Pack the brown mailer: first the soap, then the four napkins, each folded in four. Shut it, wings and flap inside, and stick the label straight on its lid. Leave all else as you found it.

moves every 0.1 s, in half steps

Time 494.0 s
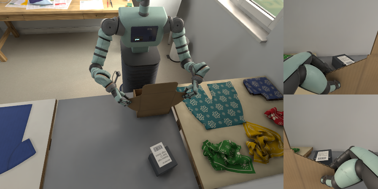C553 R488678369579561501507492401000t513530605i518541605m503542605e423694447 L569678384426561473471508595000t513469604i518458605m504458605e596697479

Rm501495497 Lm500506497
Rt502518494m501495498 Lt502485494
hold
hold
hold
R500496506500506500500 L499496504500494500500
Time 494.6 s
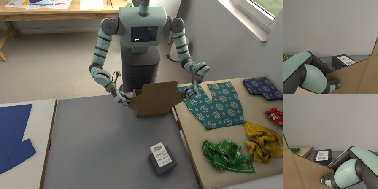C553 R488678369579561500507492401000t513529605i521539604m504540605e423694447 L569678384426561472471508595000t513469604i519459605m504458605e596697479

R500496511500512500500 L497496510500488500500
R499496515500518500500 L495498515500482500500
R500496519502522499500 L494498519500476500500
R503498520502524499500 L492496520503474501500
R503498520502526499500 L491498518503474503500
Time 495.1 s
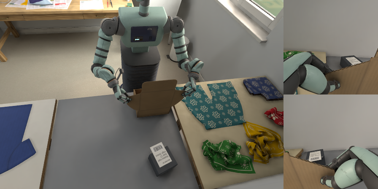C553 R488678372578561486487493401000t513529605i521538604m504541606e425698452 L569678387433561459452507588000t512469604i519459605m504457606e592701483

R505498521504526499500 L489498517503474503500
R507496521504526499500t503519493i495491496m500494497 L487498517503474501500
R510496522504526499500 L485498518503476503500t504486495m500508496
R512498523504526499500 L483496517505476502500
R514498521506524498500 L480496515505476502500e470508498
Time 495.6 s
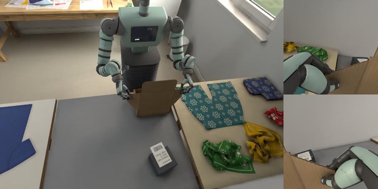C553 R488678377573561469463497407000t512530605i520539605m503541606e432703456 L567678391443562446433503574000t512468604i519459605m503457606e583705485

R513498519506524498500t505518493m501493496 L480498515504476505500e485504501
R512498517504520499500 L483498512504480505500e493502498
R511496513502514499500 L488498508503486503500e494500496
R507498508502508499500 L491498505501492502500e497500497
Lt504485494
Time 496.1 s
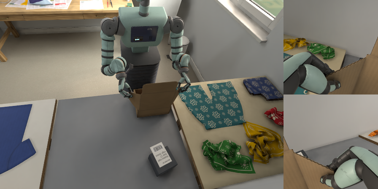C553 R489678379569562461451500413000t514530605i520540605m505541605e440705459 L564678393450562439423500564000t513469604i519459605m503458605e581706485

hold
R503496503
hold
R506496506499504498500 L493496505501496502500e499498496
R508496510501510497500e508498499 L489496506503490501500e496498495
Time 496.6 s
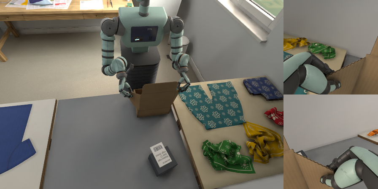C553 R490678380568561460448501414000t514530605i520540605m505540605e441706459 L564678393451562438421499561000t514469604i519459605m503458605e581706485

R511496513505516496500e509496495 L486498509503484503500e491498493
R513498514505522496500e514496493 L482498510504478505500e486498490
R514498516505524496500e521498493 L481498511503476508500e483498487
R515496518507524495500e523498492 L480496509503476508500e480498486
R516496516506524494500e526496491 L480496509503476508500e477496483
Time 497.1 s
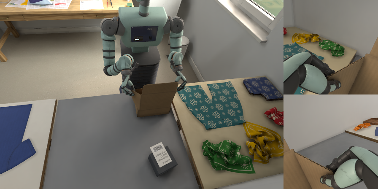C553 R492678383561561449432508428000t514530605i520540605m505540605e445705458 L560678395462561431410493544000t514469604i519459605m503459605e577706482

R518498515504524494500t504519492m499495497e527496493 L480498509503476509500e477496483
R518498515504524492500e532496495 L477498508503476509500e471496483
R517496513506524492500e543498502 L477498506503476508500e459498487
R519498512506522492500 L479498505501476510500e450498490
R521498512504522492500 L478498503501478510500
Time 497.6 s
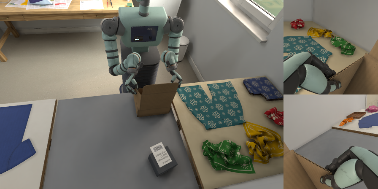C553 R496678386552559439418516445000t514530605i520540605m504541605e455705458 L556678397473560424404484522000t514470604i519459605m503459605e568705479

R521498512503524490500e546494505 L476498504500478511500e456496490
R522498509503522490500e535492498 L477498502500478511500e468492488
R519498506501518491500e526492495 L481496500499482509500e476492487
R515496505502512493500e518494496 L484496502498488507500e484494491
R508496506501506496500e509496497 L488498502499494504500e492496494
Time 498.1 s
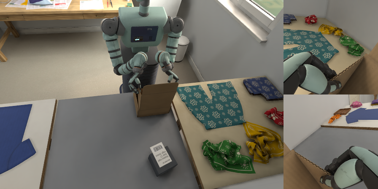C553 R500678387545557431411522460000t514529604i520540605m504542605e464704459 L552678397483557420403478505000t514470604i519458605m503458605e559704477

L494498500
R505498502
hold
Lt502484494i498510495
L494498502499502503500
R506498506499498496500 L493498505495502504500
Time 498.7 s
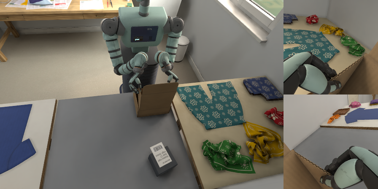C553 R500678387544557431411522461000t514529604i520540605m504542605e464703459 L552678397484557420403478504000t514470604i519458605m503457605e559704476

R508502512495498493500e483504500 L492500507491502505500e520504508
R506506517491498493500e470510506 L494504513487500505500e527510516
R504508518487498492500e467514514 L493508517484502503500e528514526
R503510520483498493500e464516519 L491510518484502502500e528516531
R503510520483498493500e460516520 L490512518482502502500e530514532
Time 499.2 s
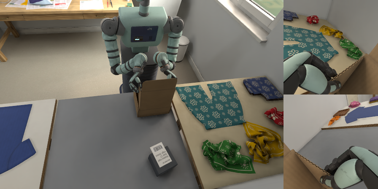C553 R500680390546548425411522460000t514529604i520540605m504542606e458706462 L551680400484548414403478505000t514470604i519458605m503457605e564707482

R503512520483496493500e460514518 L491512518481504500500e533514533
R503514520483496495500m500492497e460512520 L491514518481504500500e533512533
R502514518483496495500e463512521 L491514516483504500500e531510534
R502514518483496495500e466510523 L493514515483504500500e528508532
R502516518483496495500t503520492m501491495e470512530 L493516517481504500500e522510539
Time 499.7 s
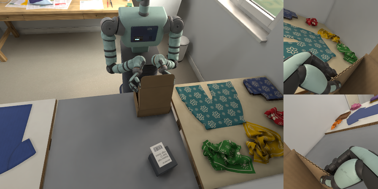C553 R500684395547532418412518456000t514529604i520540605m502543606e448710468 L550684404486532406402482509000t514470604i519458605m503457605e572710491

R502516518483496495500e475512536 L493516517481504500500e513512544
R502516516483496493500m502490494e480512541 L493516515480504498500e506512547
R502516516481496494500m503489494e484510544 L492516513480504498500e501510546
R503516516482496496500e489510548 L492518513483504500500e496510548
R503516514484496497500e494508551 L492518513483504500500e490508550
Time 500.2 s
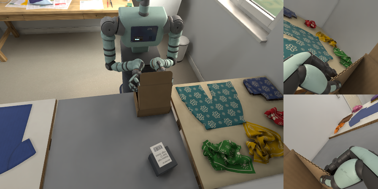C553 R499688399548516414412513454000t515529604i520540605m506542606e444713480 L549688408486517402402487511000t514470604i519458605m503457605e572713503

R502514512486496496500t502520492m498493497e496506544 L493514511485504499500e490506544
R503510509490496497500m497494498e498504530 L494510508489506500500t501484494i497512495m501508496e492504532
R504504505496496499500e499502515 L493506505494506500500e498502518
R505500502i496488494m500491495
hold
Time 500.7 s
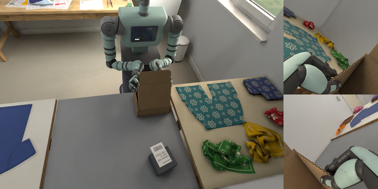C553 R499690400548511413412511453000t513530604i519541605m503543606e444714487 L549690409486511402401489513000t515470604i521458606m503456605e569714510

Rm501490494 Lt500484494i496513494m501509496
R505500502499496498500i498489495m502489494
Rt503517494i499491496m502490495 Lt500486495i497511495m501508496
R503502503t503515495i499492497 L496502501498504501500t501488496i501508497m500507497
R502506506499496498500t503514495m503491495e498502513 L497506503496504501500t501489497i501507497m500506497e496502514
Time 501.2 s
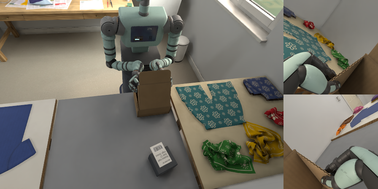C553 R499690400548510413413511453000t512530604i518541605m501544606e444714487 L549690410486510402401489513000t513470604i518457606m504456606e569714511

R503510508497494499500t503513496i499493497m503491496e500502523 L496510506496504501500t501490497e491502522
R501512508497494499500t503512496e499502528 L494512506496504501500t501491497e491502524
R501512508497496499500m501492496e502500529 L494512506496504499500e490500527
R503514508496496499500t502512497i500494498e505500532 L496514508496504499500t501492498i500507498e486500528
R503514508495496498500i500495498e507500533 L496514508496504501500e483500529
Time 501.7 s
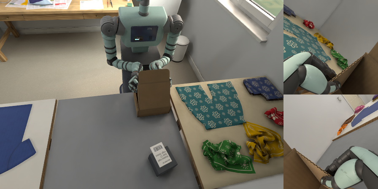C553 R498693402550505413413509451000t512529605i518541605m503543606e445714495 L549693411485506401402490515001t513470604i518457606m504456606e566714517

R503514508t502512496e511500532 L496514506496504501500e480500526
R504512505499496498500e511498526 L497512503e482500521
R503508503e507498519 L496508501e486498515
R503504503500498500500t502511497e503500509 L496504501500502500500e493500509
Re501500502 Le499500503
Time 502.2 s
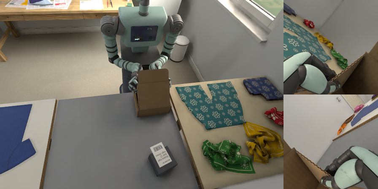C553 R498695403550503413414510451000t512529604i518541605m502543606e447714501 L548695412484504401402491515001t513470604i518457606m504456606e561714522

hold
L497500499
Lt501495498i499504498m500504498
Lt500499500i500501500m500501500
Lt500501500i500499500m500499500
Lt500501500i500498501m500498500
Lt500501500i500497501m500498500
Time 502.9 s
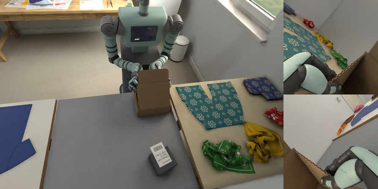C553 R498696403550503413414510451000t512529605i518541605m502543606e448714501 L548696412484504401402491516005t513473605i518456606m504454606e561714522

Lt500502500m500497500
L499500498500502500500t500506500i500490500m500492500
L500498500t500511499i500484498m500487499
Lt500508500i500483496m500490500
R503500501 Lt500503500i499486495m500494500
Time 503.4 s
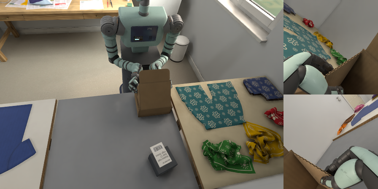C553 R498696403550503414414510450000t512529605i518540605m502543606e448714501 L548696412483504401402491516029t513482604i518439604m504442606e561714522

Lt500499500i499496499m499498500
Li500503502
Li500506503
hold
hold
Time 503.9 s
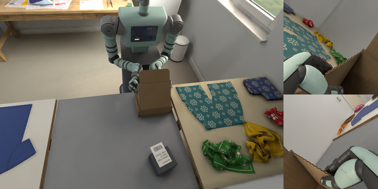C553 R498696403550503414414510450000t512529605i518540605m503543606e447714501 L548696412483504402402491516027t513480604i517441606m503440605e561714522

L499496503
Lm500501499
L499496504
L498494507m500502499
L499492509501502497500
L499490515502504495500
L498486526502504493500i501501499
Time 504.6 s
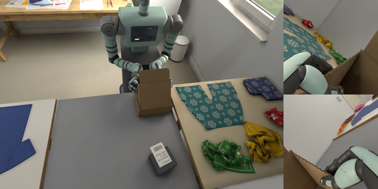C553 R499696403550503414414510450000t512529605i518540605m503542606e447714501 L548695414482505402402492518027t513480604i517441606m503440605e562714524

L497482533501504491500m501502500
L499480532501506491500
L503480527503506490500i500501500m501502500
L510484516504508488500m500502500
L519490506505510483500m499500500
